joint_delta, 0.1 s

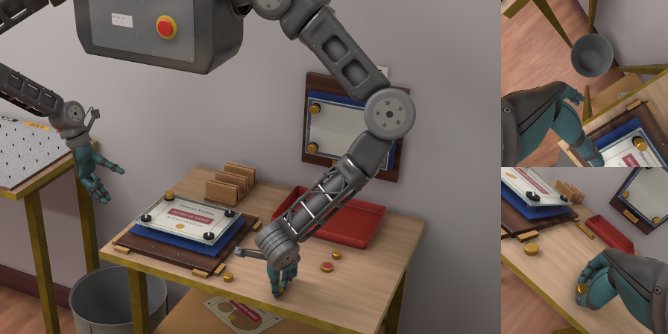R joints -7 57 -107 93 -69 -66 138, -32 -299 14, 0 0 -100, 99 16 0, 17, tips 15 29 124, 24 62 125, 6 62 125, -10 40 64. L joints -58 44 -7 115 50 -42 97, 89 240 94, 0 -87 -50, 0 -50 87, 96, tips 15 12 123, 24 -106 124, 6 -106 125, -10 -41 66. Torso joints 611. Base. Camera -1231 -764 1025, 80 36 -47, 42 -91 1

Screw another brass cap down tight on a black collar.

R499504500507500498496484t501511497i499494499m500494498r500500497 L500500500500500500500500t500500500i500500501m500500500r500500500 B500500500
